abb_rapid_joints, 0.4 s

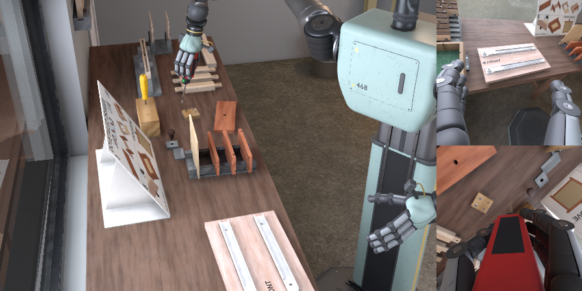R joints 70 128 -84 85 -69 18 38, 130 -780 230, 21 -6 -98, 95 26 19, 36, tips 0 -25 144, 23 24 147, 0 29 146, -23 27 146. L joints -16 47 23 138 -67 3 157, 418 184 251, 46 -75 -48, -81 -57 12, 126, tips 0 76 145, 23 -74 147, 0 -74 147, -23 -74 147. Torso joints 785. Base. Camera 1474 696 1204, -60 -59 -55, -69 72 -2
T_ROB_R: MoveAbsJ [69.7,127.5,-83.6,85.2,-69.0,17.9,37.7], vmax, fine, tool0;
T_ROB_R: g_MoveTo 36.2;
T_ROB_R: Set_thumb [0.0,-24.6,144.3];
T_ROB_R: Set_index [23.0,24.1,146.6];
T_ROB_R: Set_middle [0.0,29.3,145.7];
T_ROB_R: Set_ring [-23.0,27.4,146.5];
T_ROB_L: MoveAbsJ [-16.1,47.0,23.2,138.1,-66.7,2.7,157.2], vmax, fine, tool0;
T_ROB_L: g_MoveTo 126.1;
T_ROB_L: Set_thumb [0.0,75.7,144.9];
T_ROB_L: Set_index [23.0,-74.1,146.5];
T_ROB_L: Set_middle [0.0,-74.1,146.5];
T_ROB_L: Set_ring [-23.0,-74.1,146.5];
Set_torso [784.5];
Set_base [0.0,0.0,0.0];

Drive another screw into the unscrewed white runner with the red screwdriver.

T_ROB_R: MoveAbsJ [56.7,118.2,-87.4,68.4,-69.1,23.3,30.4], vmax, fine, tool0;
T_ROB_R: g_MoveTo 21.1;
T_ROB_R: Set_thumb [0.0,5.5,129.9];
T_ROB_R: Set_index [23.0,4.8,140.3];
T_ROB_R: Set_middle [0.0,18.6,143.2];
T_ROB_R: Set_ring [-23.0,8.3,141.2];
T_ROB_L: MoveAbsJ [-16.3,46.9,23.3,138.0,-66.8,2.8,157.0], vmax, fine, tool0;
Set_base [0.0,0.1,0.0];
